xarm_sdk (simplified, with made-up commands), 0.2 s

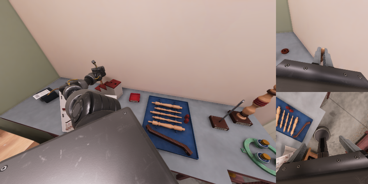R 444 -109 565, 0 0 -100, 0 -100 0, 110. L 156 1034 301, -2 97 -26, 100 2 0, 9. Base. Head 60 42. Camera 91 71 759, 37 64 -67, 87 -50 0
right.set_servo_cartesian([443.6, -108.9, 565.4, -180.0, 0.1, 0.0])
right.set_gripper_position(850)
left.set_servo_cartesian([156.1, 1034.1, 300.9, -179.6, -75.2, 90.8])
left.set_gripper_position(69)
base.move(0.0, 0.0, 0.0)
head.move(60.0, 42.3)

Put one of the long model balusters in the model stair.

right.set_servo_cartesian([444.0, -107.6, 565.3, -180.0, 0.1, 0.0])
left.set_servo_cartesian([155.4, 1034.9, 292.7, -179.2, -74.6, 90.5])
left.set_gripper_position(0)
base.move(0.1, 0.0, 0.0)
